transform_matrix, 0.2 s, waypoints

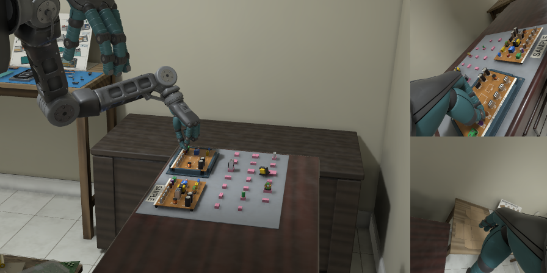R 632 -71 507, 0 0 -100, 100 0 0, 96, tips 15 -12 123, 21 106 124, 4 106 125, -13 107 122. L 182 672 46, 0 -1 -100, -100 0 0, 0, tips 15 -40 124, 17 -52 126, 6 -44 74, -10 -41 66. Base. Camera 1262 -611 682, -58 74 -34, 78 62 2
right matrix: 0.000 1.000 0.000 0.632 1.000 0.000 0.000 -0.071 0.000 0.000 -1.000 0.507; gripper: 0.096; thumb: 0.015 -0.012 0.123; index: 0.021 0.106 0.124; middle: 0.004 0.106 0.125; ring: -0.013 0.107 0.122
left matrix: -0.003 -1.000 -0.004 0.182 -1.000 0.003 -0.006 0.672 0.006 0.004 -1.000 0.046; gripper: 0.000; thumb: 0.015 -0.040 0.124; index: 0.017 -0.052 0.126; middle: 0.006 -0.044 0.074; ring: -0.010 -0.041 0.066
base: 0.000 0.000 0.000

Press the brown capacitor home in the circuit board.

right matrix: -0.001 1.000 0.000 0.632 1.000 0.001 0.000 -0.071 0.000 0.000 -1.000 0.506
left thumb: 0.016 -0.044 0.123; index: 0.017 -0.046 0.124; middle: 0.006 -0.043 0.071; ring: -0.010 -0.041 0.063
